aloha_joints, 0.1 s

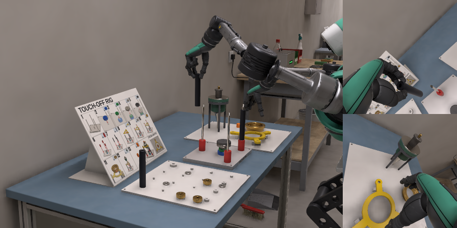R joints 91 67 -79 125 -127 96 -92, 488 -262 137, 0 -1 -100, 83 -56 0, 96, tips 15 -12 123, 21 106 124, 4 106 125, -13 107 122, -28 104 102. L joints 124 24 -91 73 85 -78 41, 621 53 333, -1 1 -100, -99 16 1, 13, tips 15 -32 124, 24 -61 126, 6 -60 125, -10 -42 56, -22 -42 50. Torso joints 226. Base. Camera -87 1592 587, 46 -86 -24, -88 -47 1
[2.156, 0.417, -1.584, 1.275, 1.487, -1.359, 0.722, 0.14, 0.015, -0.032, 0.124, 0.024, -0.061, 0.126, 0.006, -0.060, 0.125, -0.010, -0.042, 0.056, -0.022, -0.042, 0.050, 1.595, 1.161, -1.382, 2.179, -2.217, 1.667, -1.603, 1.00, 0.015, -0.012, 0.123, 0.021, 0.106, 0.124, 0.004, 0.106, 0.125, -0.013, 0.107, 0.122, -0.028, 0.104, 0.102, 0.226, 0.000, 0.000, 0.000]

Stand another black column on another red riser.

[2.186, 0.292, -1.570, 1.163, 1.502, -1.390, 0.734, 0.00, 0.017, -0.050, 0.119, 0.022, -0.052, 0.123, 0.005, -0.053, 0.122, -0.010, -0.042, 0.056, -0.021, -0.042, 0.050, 1.595, 1.161, -1.382, 2.180, -2.217, 1.667, -1.603, 1.00, 0.015, -0.012, 0.123, 0.021, 0.106, 0.124, 0.004, 0.106, 0.125, -0.013, 0.107, 0.122, -0.028, 0.104, 0.102, 0.226, 0.000, 0.000, 0.000]
